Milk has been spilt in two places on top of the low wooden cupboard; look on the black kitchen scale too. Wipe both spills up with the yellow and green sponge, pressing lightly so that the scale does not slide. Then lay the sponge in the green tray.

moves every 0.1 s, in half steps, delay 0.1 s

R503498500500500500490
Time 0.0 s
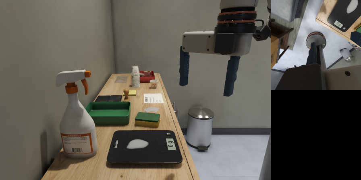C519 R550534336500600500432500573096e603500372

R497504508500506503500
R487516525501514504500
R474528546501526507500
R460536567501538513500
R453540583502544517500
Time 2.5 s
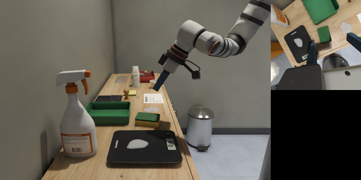C519 R519554399452587513526500597086e600517429

R502542499e501540502
R502536499e498538501
R502536499e497538503
R502540499e500540503
R502540499e500540503
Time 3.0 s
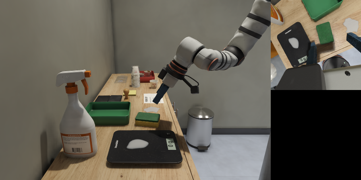C519 R519566399452587513526500597086e601528429

R502538499e500540503
R502538499e498540501
R502536499e497538503
R502528499e495536504
R502514499e494522505
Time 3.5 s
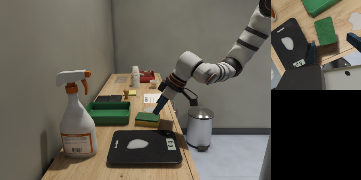C519 R519577399452587513526500597086e600542429

hold
hold
hold
hold
R487514501
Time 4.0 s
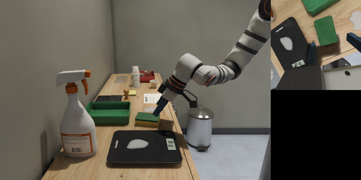C519 R519577399452587513526500597086e600543429

R471526504
R464538505
R466544506
R477536504
R488522505501502502460
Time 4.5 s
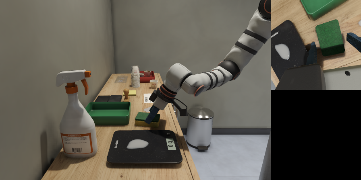C519 R511587400452587513526500597086e597542425

R499510511501502502460
R505502514498500501460
R505498514
R505498512500500500477
R504500505
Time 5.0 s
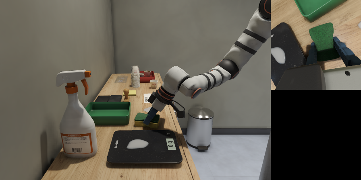C519 R511588404451586513526500596045e597542428

R501500502
R501490502
R503478500
R503466500
R502462499
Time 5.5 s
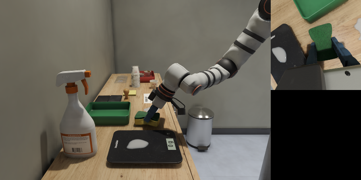C519 R511585404452587513527500596045e597541429

R500476497
hold
hold
hold
R499500523500508500500
